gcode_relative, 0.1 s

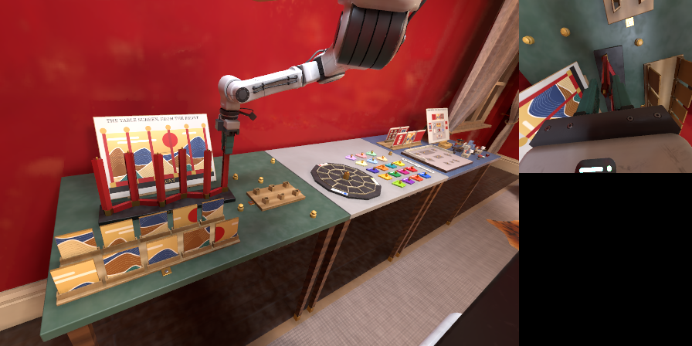R 741 83 202, 0 0 -100, -100 7 0, 27. Base. Camera -22 456 570, 72 -51 -47, -52 -85 13

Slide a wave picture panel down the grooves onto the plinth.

G91 G1 X-0.2 Y-0.4 Z9.9 A0.0 B0.0 C0.0 S27.0
